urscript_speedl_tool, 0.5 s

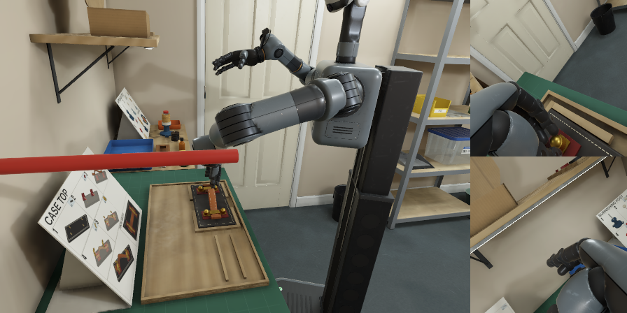R -23 110 1179, -50 40 -77, -82 5 57, 96, tips 17 -13 122, 29 106 123, 6 107 125, -18 107 121. L -60 565 1061, 0 100 -3, -20 -3 -98, 13, tips 17 -32 123, 25 -63 125, 6 -61 124, -13 -40 65. Base. Camera 1440, 2 38 92, 100 -5 0

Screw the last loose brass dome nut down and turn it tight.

speedl(in_tool([0.000, 0.000, 0.000, 0.00, 0.00, 0.00]), a=5) # right
rq_move(0) # right
set_thumb([0.000, 0.000, 0.000]) # right
set_index([0.000, 0.000, 0.000]) # right
set_middle([0.000, 0.000, 0.000]) # right
set_ring([0.000, 0.000, 0.000]) # right
speedl(in_tool([0.005, -0.005, 0.001, 0.01, 0.01, -1.41]), a=5) # left
rq_move(221) # left
set_thumb([0.000, 0.000, 0.000]) # left
set_index([0.000, 0.000, 0.000]) # left
set_middle([0.000, 0.000, 0.000]) # left
set_ring([0.000, 0.000, 0.002]) # left
set_base([0.000, 0.000, -0.002])
